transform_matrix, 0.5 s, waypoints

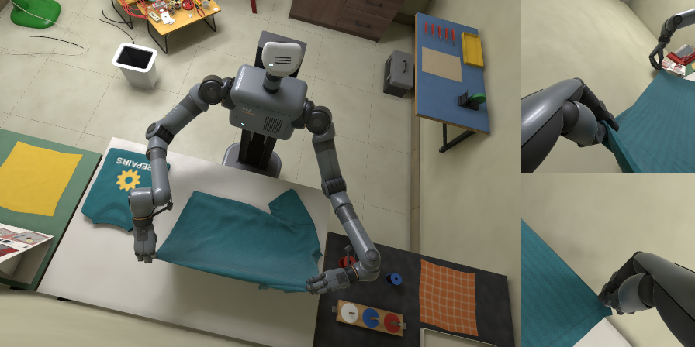R 732 -240 218, 32 11 -94, 89 31 34, 0, tips 14 49 122, 24 50 124, 6 54 128, -13 48 121. L 686 333 220, 38 -61 -70, -36 60 -71, 0, tips 7 -47 120, 23 -43 122, 6 -58 129, -13 -47 121. Base. Camera 793 24 1324, -40 3 -92, -24 96 13
right matrix: -0.333 0.885 0.325 0.732 0.943 0.312 0.115 -0.240 0.000 0.344 -0.939 0.218; gripper: 0.000; thumb: 0.014 0.049 0.122; index: 0.024 0.050 0.124; middle: 0.006 0.054 0.128; ring: -0.013 0.048 0.121
left matrix: -0.853 -0.359 0.379 0.686 -0.522 0.600 -0.606 0.333 -0.010 -0.715 -0.699 0.220; gripper: 0.000; thumb: 0.007 -0.047 0.120; index: 0.023 -0.043 0.122; middle: 0.006 -0.058 0.129; ring: -0.013 -0.047 0.121
base: 0.000 0.000 0.000

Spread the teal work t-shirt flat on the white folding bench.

right matrix: -0.332 0.885 0.327 0.739 0.943 0.312 0.113 -0.241 -0.002 0.346 -0.938 0.218; thumb: 0.023 0.085 0.100; index: 0.022 0.027 0.112; middle: 0.006 0.035 0.117
left matrix: -0.852 -0.360 0.380 0.690 -0.524 0.600 -0.605 0.333 -0.010 -0.714 -0.700 0.220; thumb: 0.022 -0.081 0.100; index: 0.022 -0.024 0.111; middle: 0.006 -0.038 0.117; ring: -0.012 -0.047 0.121
